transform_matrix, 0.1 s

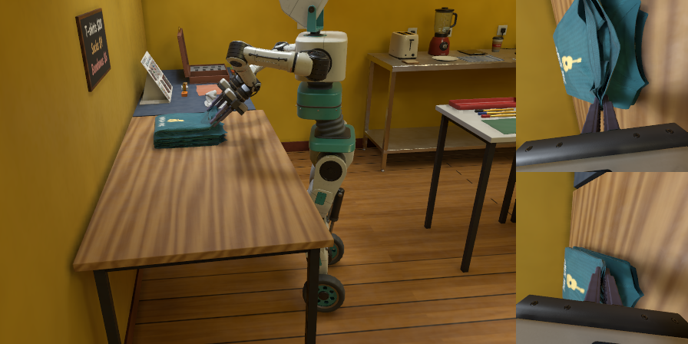R 600 -153 100, 70 25 -67, -64 -23 -74, 7. L 527 49 100, 70 24 -67, -64 -23 -74, 7. Base. Camera -17 1959 734, 16 -90 -41, -99 -17 -2
right matrix: 0.335 -0.636 0.695 0.600 -0.942 -0.225 0.248 -0.153 -0.001 -0.738 -0.675 0.100; gripper: 0.007
left matrix: 0.333 -0.636 0.696 0.527 -0.943 -0.226 0.244 0.049 0.002 -0.738 -0.675 0.100; gripper: 0.007
base: 0.000 0.000 0.000

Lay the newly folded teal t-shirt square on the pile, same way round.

right matrix: 0.335 -0.637 0.695 0.593 -0.942 -0.226 0.247 -0.154 -0.001 -0.737 -0.676 0.092; gripper: 0.005
left matrix: 0.334 -0.636 0.696 0.521 -0.942 -0.228 0.245 0.047 0.003 -0.737 -0.675 0.092; gripper: 0.006
